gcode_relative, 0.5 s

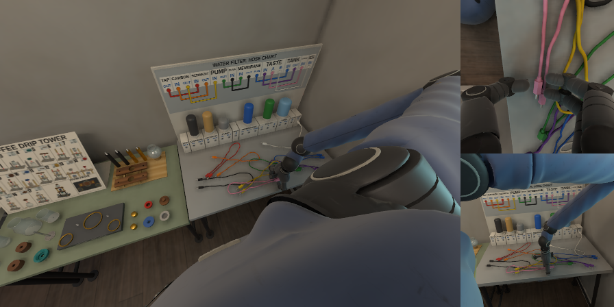R 351 -559 17, 15 -9 -99, 95 -27 17, 25, tips 0 -25 158, 15 23 160, -15 23 160. Base. Head -34 52. Camera 115 -53 905, 51 -35 -79, -57 -82 0

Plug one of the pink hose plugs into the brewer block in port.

G91 G1 X-0.1 Y0.5 Z-12.4 A0.0 B0.0 C0.0 S25.7
